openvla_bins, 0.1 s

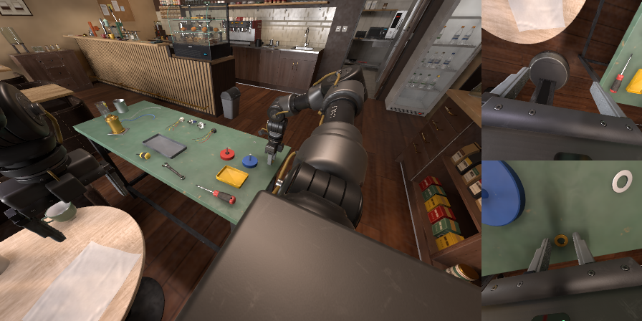R 163 -4 846, 0 75 66, 52 -57 64, 40. L -309 104 336, 0 75 66, 52 -57 64, 110. Camera 572, 0 -75 -66

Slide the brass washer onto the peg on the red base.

128 128 128 128 128 128 0 128 128 128 128 128 128 255
